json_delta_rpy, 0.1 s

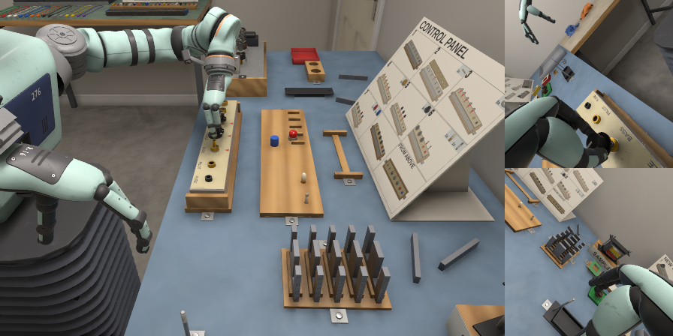R 397 -331 196, -1 0 -100, 100 0 -1, 81, tips 13 -10 103, 18 89 104, 3 90 105. L 471 74 87, 0 0 -100, 3 100 0, 7, tips 13 -25 104, 13 -53 105, 6 -37 53. Base. Camera 563 -573 457, -2 81 -59, 100 1 -1

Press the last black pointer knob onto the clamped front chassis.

{"left": {"position": {"x": -0.9, "y": -1.0, "z": -1.8}, "rotation": {"roll": 0.0, "pitch": 0.0, "yaw": -1.1}, "grip": 0.00}}
